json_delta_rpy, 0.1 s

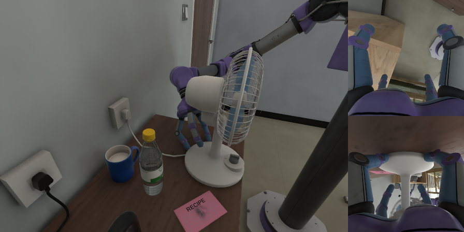R 549 -392 877, 21 68 -71, -53 68 50, 122, tips 0 -72 178, 74 0 179, 0 69 179, -69 0 179. L 736 258 892, 0 0 -100, 0 -100 0, 195, tips 0 110 179, 110 0 179, 0 -110 179, -110 0 179. Camera 984 -119 1287, -60 -61 -52, -71 70 1

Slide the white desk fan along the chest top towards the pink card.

{"right": {"position": {"x": -2.2, "y": -8.7, "z": 4.4}, "grip": 0.66, "thumb": {"thumb_x": 0.0, "thumb_y": -3.2, "thumb_z": -0.8}, "index": {"index_x": 2.9, "index_y": 0.0, "index_z": 0.0}, "middle": {"middle_x": 0.0, "middle_y": 3.4, "middle_z": 0.0}, "ring": {"ring_x": -3.4, "ring_y": 0.0, "ring_z": 0.0}}}
